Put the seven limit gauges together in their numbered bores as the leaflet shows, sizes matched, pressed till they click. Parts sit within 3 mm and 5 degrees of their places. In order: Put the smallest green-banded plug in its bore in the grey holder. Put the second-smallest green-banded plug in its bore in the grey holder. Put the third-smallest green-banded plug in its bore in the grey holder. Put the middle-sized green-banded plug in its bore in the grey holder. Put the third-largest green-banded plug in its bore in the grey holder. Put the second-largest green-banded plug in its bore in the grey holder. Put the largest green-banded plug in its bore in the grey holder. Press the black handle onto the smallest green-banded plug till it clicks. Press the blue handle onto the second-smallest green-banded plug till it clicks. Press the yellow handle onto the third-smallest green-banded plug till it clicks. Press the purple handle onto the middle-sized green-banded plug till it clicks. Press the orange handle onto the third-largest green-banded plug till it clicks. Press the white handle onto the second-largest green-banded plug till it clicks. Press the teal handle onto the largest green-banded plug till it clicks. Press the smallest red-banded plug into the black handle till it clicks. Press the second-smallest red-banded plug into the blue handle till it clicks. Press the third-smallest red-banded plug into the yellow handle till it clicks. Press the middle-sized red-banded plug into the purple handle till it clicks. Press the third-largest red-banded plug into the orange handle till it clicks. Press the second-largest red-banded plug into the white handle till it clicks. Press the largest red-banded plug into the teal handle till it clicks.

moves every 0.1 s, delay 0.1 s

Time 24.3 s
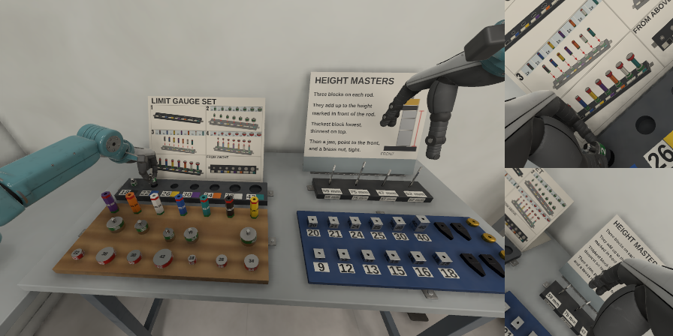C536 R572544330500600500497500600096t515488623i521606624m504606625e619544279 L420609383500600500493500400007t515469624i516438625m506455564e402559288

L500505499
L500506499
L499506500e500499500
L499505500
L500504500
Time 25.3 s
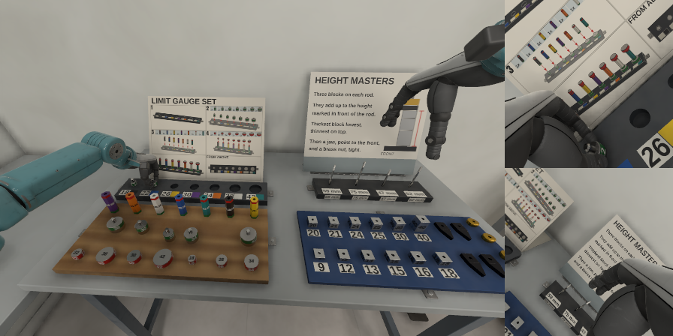C536 R572544330500600500497500600096t515488623i521606624m504606625e620544278 L420614383500600500493500400007t515469624i516438625m506455564e402561288

hold
Lt501494498i501506498
Lt501500500i500501500
Lt500501500i500499500
Lt500501500i500498500
Lt500502500i500498500
Lt500503500i500498500
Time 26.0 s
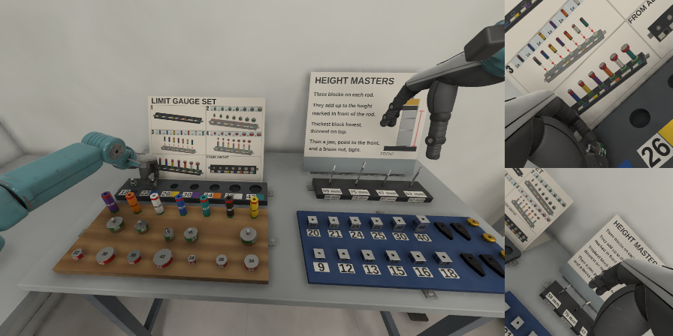C536 R572544330500600500497500600096t515488623i521606624m504606625e620544278 L420614383500600500493500400010t515471624i516436625m506455564e402561288

Lt500508500i500492500m500500502
Lt500511500i500489500m500499504
Lm500502508
Li499494500m500501508
Lm500501506
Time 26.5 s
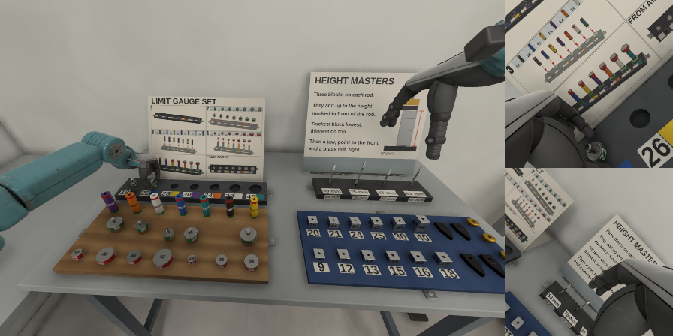C536 R572544330500600500497500600096t515488623i521606624m504606625e620544279 L420614383500600500493500400026t515482624i516425626m506456569e402561288

Lm500500503
hold
Lm500500501
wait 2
L500496500
L500489500
L502481496
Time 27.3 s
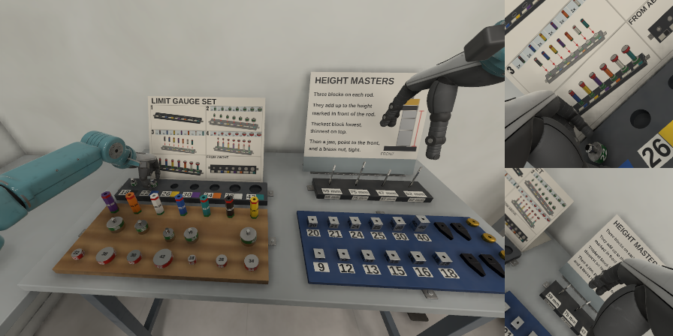C536 R572544330500600500497500600096t515488623i521606624m504606625e620544278 L420613383500600500493500400028t515483624i515423626m506456574e402560288

L507475489
L513473479
L519474467
L524477459
L526480456e478490481
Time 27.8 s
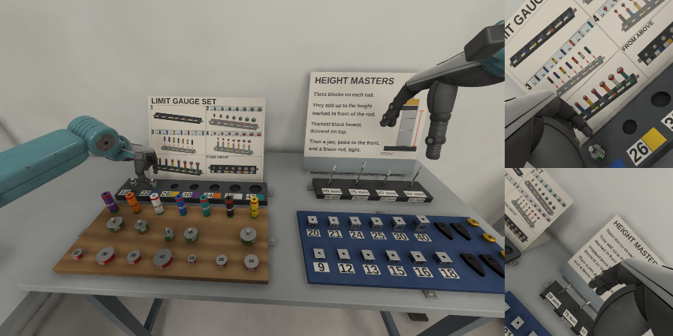C536 R572544330500600500497500600096t515488623i521606624m504606625e620544278 L426600372500600501493501400028t515483624i515423626m506456574e394556283

L527487455e482491483
L528495454
L528501454
L528507454
L526513457
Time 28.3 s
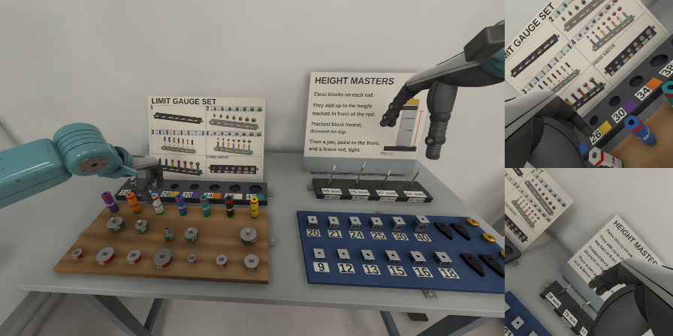C536 R572544330500600500497500600096t515488623i521606624m504606625e620544279 L440596349500600501494501400028t515483624i515423626m506456574e385553274

L522518462
L518519470
L514516478
L509510486
L504504493
